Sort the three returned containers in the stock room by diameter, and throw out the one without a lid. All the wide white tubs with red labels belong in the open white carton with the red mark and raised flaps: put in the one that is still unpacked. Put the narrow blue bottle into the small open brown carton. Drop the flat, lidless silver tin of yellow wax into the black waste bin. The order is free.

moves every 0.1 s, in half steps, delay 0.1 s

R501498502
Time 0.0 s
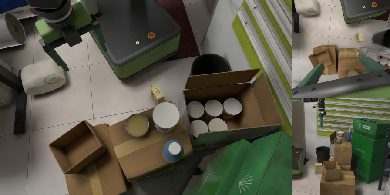C568 R447617327500600500586500551110e450550352

R502498499498504501500
R507498495497510499500
R511498491495520498500
R519498487492530497500
R523498483489540496500
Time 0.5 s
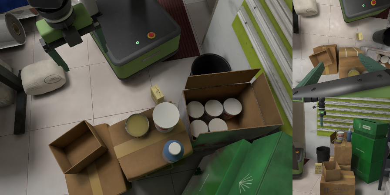C568 R448617327500600499588500548110e451550352

R526498480489546496500
R529496476489550494500
R531496476488552492500
R532496477488554492500
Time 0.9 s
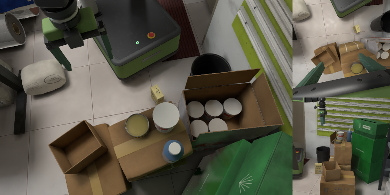C568 R452617323501600493597500526110e453550353

R532494477489554490500
R532494477489554490500
R533494477488552488500
R534494478488552488500
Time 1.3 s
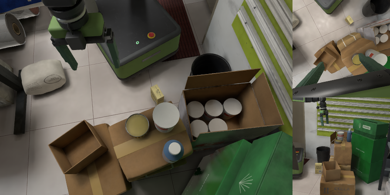C568 R457617320503599487600497497110e456550354

R534494478489552485500
R532492479491552484500
R532492479490552483500
R532490479490552483500
